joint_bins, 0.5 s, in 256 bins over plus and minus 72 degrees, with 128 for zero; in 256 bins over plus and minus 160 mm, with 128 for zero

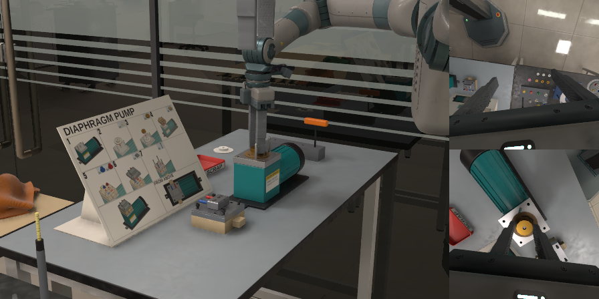R joints 89 49 -105 120 -99 77 -138, 509 -242 150, 0 0 -100, -50 87 0, 44. L joints 8 123 14 115 129 -94 28, 377 460 533, 0 0 -100, 0 100 0, 128. Torso joints 791. Base. Camera 205 1347 640, 23 -93 -30, -97 -24 0

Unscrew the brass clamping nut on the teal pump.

122 128 135 128 126 133 233 88 128 127 128 129 127 129 128 255 131 128 128 128
